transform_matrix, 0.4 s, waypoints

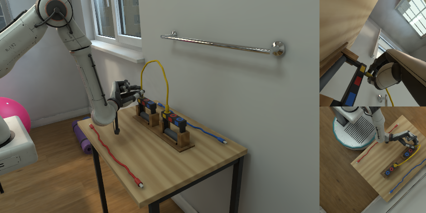R 714 86 156, 100 -2 6, 1 100 7, 6, tips 20 52 176, 34 81 179, 8 78 179, -14 61 79, -31 60 72. Base. Camera 113 -888 550, 55 74 -39, 79 -61 -4
matrix: 0.060 0.013 0.998 0.714 0.071 0.997 -0.017 0.086 -0.996 0.072 0.059 0.156; gripper: 0.006; thumb: 0.020 0.052 0.176; index: 0.034 0.081 0.179; middle: 0.008 0.078 0.179; ring: -0.014 0.061 0.079; little: -0.031 0.060 0.072
base: 0.000 0.000 0.000

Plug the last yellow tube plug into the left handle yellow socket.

matrix: 0.069 0.010 0.998 0.713 0.093 0.996 -0.016 0.084 -0.993 0.094 0.067 0.141; gripper: 0.000; thumb: 0.027 0.094 0.157; index: 0.030 0.057 0.169; middle: 0.007 0.056 0.168; ring: -0.014 0.062 0.079; little: -0.030 0.059 0.072
